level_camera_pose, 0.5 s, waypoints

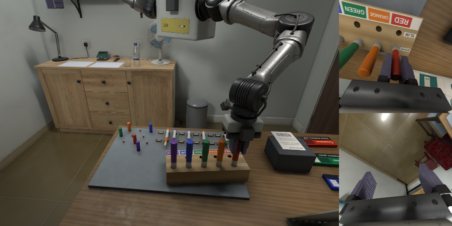R -532 -26 1026, 0 100 0, 71 0 -71, 94. L 203 363 466, 0 100 -1, 100 0 5, 19. Camera 1279, 0 47 88, 100 0 0
R367494507500600500571500429094 L551591366500600499600500505019

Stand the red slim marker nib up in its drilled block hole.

R367493507 L551589366500600500600500505034
